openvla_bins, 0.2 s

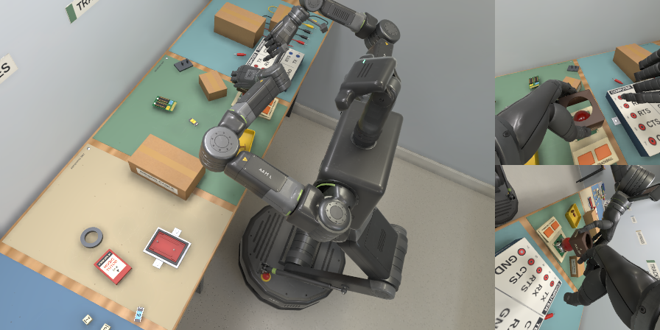R 82 -421 1306, -57 26 78, -33 79 -51, 47, tips 15 4 124, 14 89 126, 6 44 74, -10 40 66, -21 40 59. L 14 -302 1249, 9 4 99, 92 38 -10, 72, tips 15 -5 124, 21 -92 126, 4 -92 125, -13 -92 121, -27 -91 109. Base. Camera 1041, 12 -50 -86

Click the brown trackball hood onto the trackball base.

128 128 128 128 128 128 124 128 128 128 128 128 128 128 128 128 128 128 128 128 128 128 127 132 136 127 126 127 152 128 128 128 128 128 128 128 128 128 128 128 128 128 127 128 128 128 128
